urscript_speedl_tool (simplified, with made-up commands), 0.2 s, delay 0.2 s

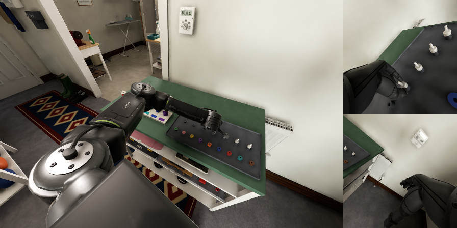R 535 276 -87, 0 100 0, 61 0 79, 81, tips 13 -10 103, 18 89 104, 3 90 105, -11 90 102, -24 88 86. L 240 525 375, 3 100 3, -66 5 -75, 9, tips 13 -24 105, 13 -54 105, 6 -37 62, -8 -34 55, -18 -33 50. Base. Head 38 46. Camera 558, 0 72 70, 100 0 0

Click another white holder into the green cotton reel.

right: speedl(in_tool([0.000, 0.000, 0.000, 0.00, 0.00, 0.00]), a=5)
right: rq_move(0)
right: set_thumb([0.000, 0.000, 0.000])
right: set_index([0.000, 0.000, 0.000])
right: set_middle([0.000, 0.000, 0.000])
right: set_ring([0.000, 0.000, 0.000])
right: set_little([0.000, 0.000, 0.000])
left: speedl(in_tool([0.000, 0.000, 0.000, 0.00, 0.00, 0.00]), a=5)
left: rq_move(246)
left: set_thumb([0.003, -0.005, -0.004])
left: set_index([0.001, 0.005, -0.003])
left: set_middle([0.000, 0.000, 0.000])
left: set_ring([0.000, 0.000, 0.000])
left: set_little([0.000, 0.000, 0.000])
set_base([0.000, 0.000, 0.00])
set_head([0.00, 0.00])
